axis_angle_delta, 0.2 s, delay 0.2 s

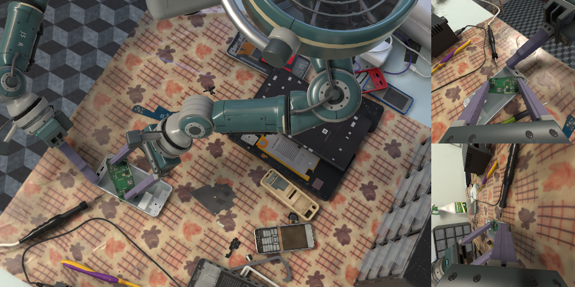R 469 31 21, 19 81 -56, -13 -54 -83, 0. L 439 84 22, 53 -38 -76, -58 -81 0, 63. Camera 600 310 1056, -28 -10 -95, -50 87 6

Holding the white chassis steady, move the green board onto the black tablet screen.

right position: -0.1 0.0 -0.3; rotation: -0.81 0.35 -0.47 0.3; gripper: 0.0
left position: -0.6 -0.8 -0.7; rotation: 0.02 0.05 -1.00 19.1; gripper: 6.3
